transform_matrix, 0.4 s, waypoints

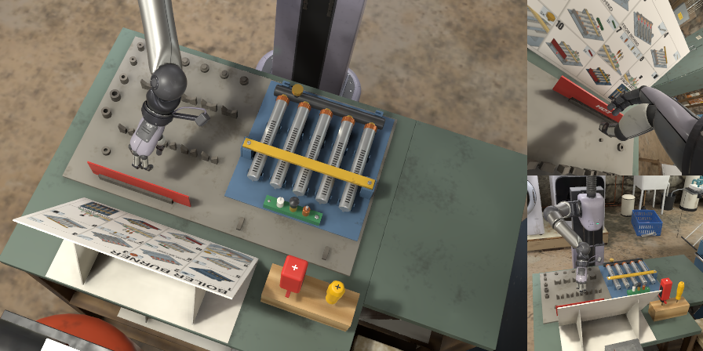R 661 -176 117, -3 -1 -100, 95 -31 -2, 23, tips 13 21 105, 20 57 105, 5 57 106, -9 34 55. Base. Camera 1118 200 1344, -37 -11 -92, -33 94 3
matrix: 0.309 0.951 -0.026 0.661 0.951 -0.309 -0.009 -0.176 -0.016 -0.022 -1.000 0.117; gripper: 0.023; thumb: 0.013 0.021 0.105; index: 0.020 0.057 0.105; middle: 0.005 0.057 0.106; ring: -0.009 0.034 0.055
base: 0.000 0.000 0.000

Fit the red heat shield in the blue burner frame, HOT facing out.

matrix: 0.003 1.000 -0.005 0.706 1.000 -0.003 -0.003 -0.213 -0.003 -0.005 -1.000 0.095; ring: -0.009 0.034 0.056
base: -0.001 0.000 0.000
